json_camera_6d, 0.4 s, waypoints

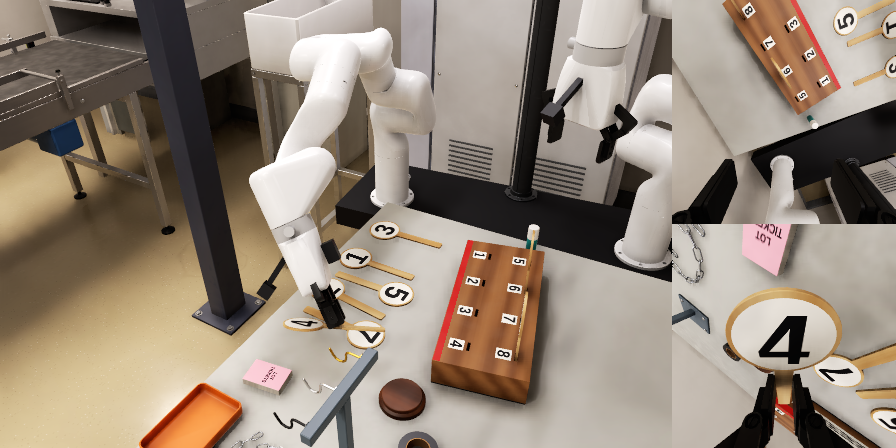R -7 156 1022, 41 91 7, 8 -11 99, 17. L 419 -138 987, 4 82 57, -58 -44 68, 89. Camera 1628, -6 -82 -56
{"right": {"position": [-0.007, 0.156, 1.022], "rotation": [-0.907, 0.405, 0.114, 0.077, -0.106, 0.991], "gripper": 0.017}, "left": {"position": [0.419, -0.138, 0.987], "rotation": [-0.813, 0.359, -0.458, -0.580, -0.442, 0.684], "gripper": 0.089}}

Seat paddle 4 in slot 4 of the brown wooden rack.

{"right": {"position": [0.024, 0.139, 1.002], "rotation": [-0.852, 0.420, -0.313, -0.249, 0.200, 0.947], "gripper": 0.000}, "left": {"position": [0.419, -0.138, 0.987], "rotation": [-0.813, 0.359, -0.458, -0.580, -0.442, 0.685], "gripper": 0.089}}
